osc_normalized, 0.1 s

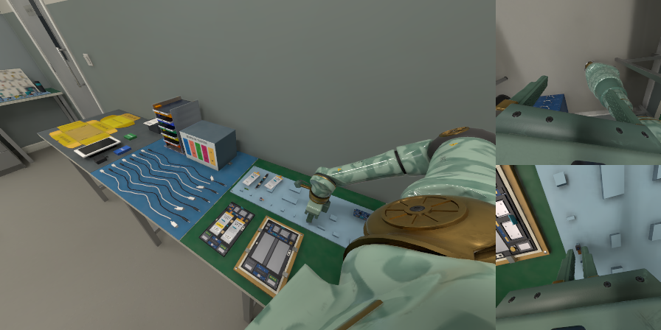R 250 -500 940, 0 0 -100, 34 -94 0, 15. L 299 398 1162, 0 0 -100, 0 -100 0, 110. Base. Camera 95 -53 1529, 62 -48 -62, -62 -79 0

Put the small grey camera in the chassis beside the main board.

[0.000, 0.000, 0.000, 0.000, 0.000, 0.000, 0.74, 0.000, 0.000, 0.000, 0.000, 0.000, 0.000, -1.00, 0.000, 0.000, 0.000]
